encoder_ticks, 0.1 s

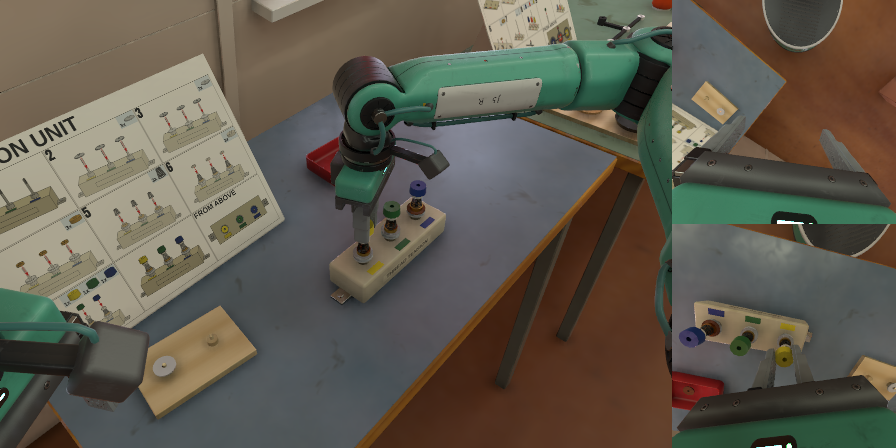R joints -2 92 7 117 -86 93 -146, 432 -499 112, 0 0 -100, 12 99 0, 24. L joints 115 12 -88 86 -66 98 -104, 537 -40 307, 0 0 -100, 0 100 0, 110. Torso joints 575. Base. Camera 326 34 636, 20 -70 -69, -97 -24 -3
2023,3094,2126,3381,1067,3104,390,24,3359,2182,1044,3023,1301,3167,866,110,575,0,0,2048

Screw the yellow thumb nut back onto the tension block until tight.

2018,3100,2126,3382,1071,3098,391,18,3359,2182,1044,3023,1300,3167,866,110,575,0,0,2048
